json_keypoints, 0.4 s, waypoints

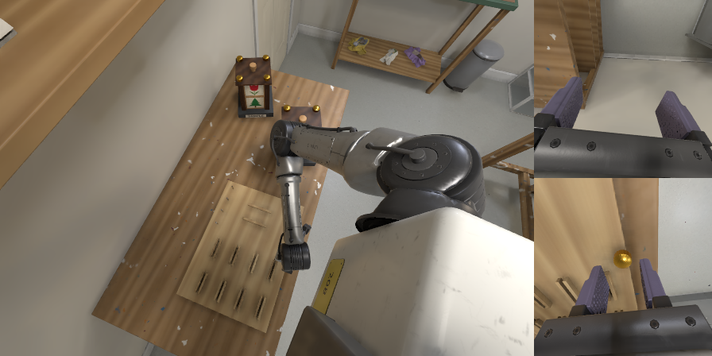R 125 -97 65, 0 0 -100, -99 -13 0, 42. L 279 518 287, 0 0 -100, 0 100 0, 94. Base. Head -62 68. Camera 186 -50 856, 17 -33 -93, -89 -46 0
{"right": {"points": [124.6, -97.2, 185.1, 155.1, -93.1, 65.1, 94.0, -101.1, 65.1]}, "left": {"points": [279.1, 518.2, 407.3, 279.1, 575.2, 287.3, 279.1, 461.2, 287.3]}, "base": [0.0, 0.0, 0.000], "head": [-1.088, 1.195]}

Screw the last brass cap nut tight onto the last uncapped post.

{"right": {"points": [125.1, -97.0, 145.2, 155.6, -93.0, 25.2, 94.5, -100.9, 25.2]}, "left": {"points": [279.0, 518.4, 407.3, 279.0, 575.4, 287.3, 279.0, 461.4, 287.3]}, "base": [0.0, -0.1, 0.000]}
